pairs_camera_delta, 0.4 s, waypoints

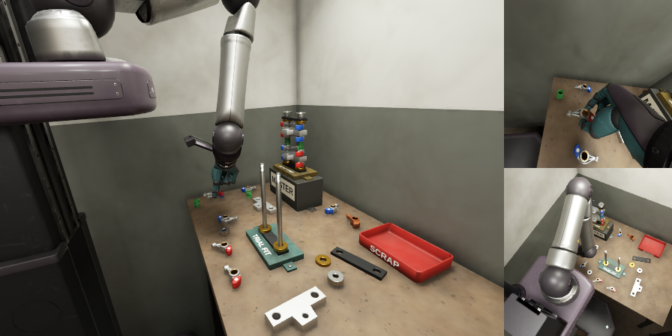R -116 77 745, -23 92 31, 5 -31 95, 7, tips 15 32 124, 16 63 125, 7 44 67, -10 40 58, -21 39 53. Base. Camera 372, -6 -95 -30

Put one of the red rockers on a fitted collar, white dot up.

position x=+54 y=-59 z=-52 rotation rx=+1.8 ry=+30.3 rz=+9.7 grip=-7 thumb thumb_x=+2 thumb_y=+16 thumb_z=-5 index index_x=+2 index_y=-16 index_z=-5 middle middle_x=+0 middle_y=+1 middle_z=-4 ring ring_x=+0 ring_y=+1 ring_z=-2 little little_x=+0 little_y=+1 little_z=-2 | base forward=+1 left=+0 turn_left=+0.0
